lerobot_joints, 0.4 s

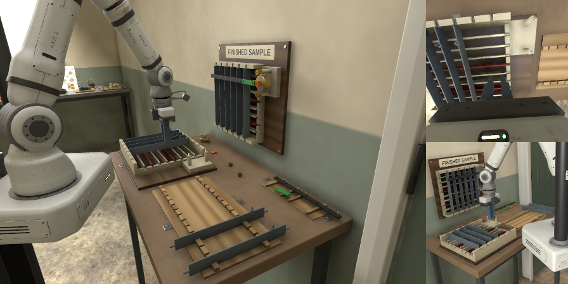R joints -48 20 127 0 33 21, 330 301 106, 0 0 -100, 44 -90 0, 15. Torso joints 518. Base. Camera 493 -622 423, 1 94 -34, 100 -2 -3
{"j1.pos": -48.0, "j2.pos": 19.8, "j3.pos": 127.3, "j4.pos": 0.3, "j5.pos": 32.7, "j6.pos": 21.3, "grip.pos": 14, "t1.pos": 518.4, "forward.pos": 0.0, "left.pos": 0.0, "turn_left.pos": 0.0}

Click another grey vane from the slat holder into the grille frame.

{"j1.pos": -33.4, "j2.pos": 17.3, "j3.pos": 131.9, "j4.pos": -0.1, "j5.pos": 30.7, "j6.pos": 7.1, "grip.pos": 14, "t1.pos": 518.5, "forward.pos": 0.1, "left.pos": 0.0, "turn_left.pos": 0.0}
